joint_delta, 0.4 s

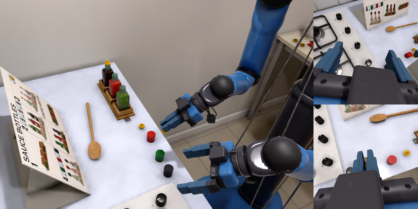R joints -14 -12 132 -29 -78 34, 481 -228 159, 70 -32 -64, -42 -91 0, 8. L joints -12 21 110 32 -85 -29, 613 -17 273, 51 -65 -57, -79 -62 0, 94. Torso joints 793. Base. Camera 971 212 876, -51 -51 -69, -76 64 8

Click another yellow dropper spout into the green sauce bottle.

R698512539594498372492 L500500500499500500500
